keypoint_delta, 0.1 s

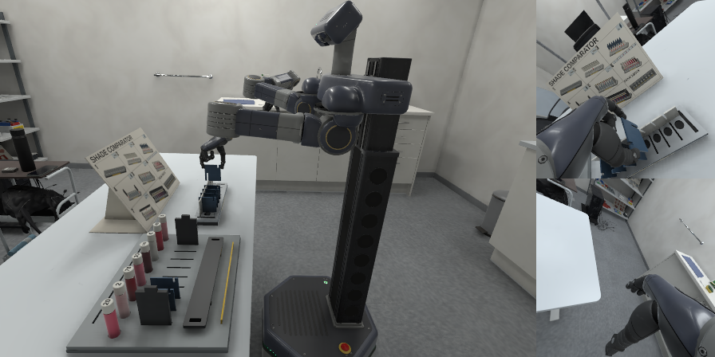R 31 284 1627, 0 100 0, -78 0 63, 96, tips 15 -12 123, 21 106 124, 4 106 125, -13 107 122, -28 104 102. L -209 393 1064, 0 100 0, 100 0 2, 39, tips 15 -10 124, 15 -83 126, 6 -45 63, -10 -43 56, -22 -42 51. Base. Camera 550, 1 38 92, 100 -4 0

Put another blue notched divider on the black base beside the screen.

R500500500t500500500 L500502502485499497515499498t501480498i502519498r500500500l500500500 B500500500
